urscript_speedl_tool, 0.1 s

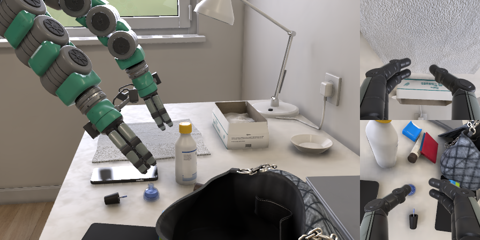R -75 308 691, 64 73 -24, 12 -41 -91, 32, tips 0 -25 145, 12 24 146, -12 25 147. L -49 324 1011, 42 91 4, -11 0 99, 33, tips 0 26 146, 12 -24 147, -12 -25 147. Camera 390, 0 30 95, 100 2 0

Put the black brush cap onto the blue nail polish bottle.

speedl(in_tool([0.006, 0.044, -0.010, 0.15, -0.13, -1.26]), a=5) # right
rq_move(190) # right
set_thumb([0.000, 0.000, 0.000]) # right
set_index([0.000, 0.000, 0.000]) # right
set_middle([0.000, 0.000, 0.000]) # right
speedl(in_tool([0.000, 0.000, 0.000, 0.00, 0.00, 0.00]), a=5) # left
rq_move(188) # left
set_thumb([0.000, 0.000, 0.000]) # left
set_index([0.000, 0.000, 0.000]) # left
set_middle([0.000, 0.000, 0.000]) # left
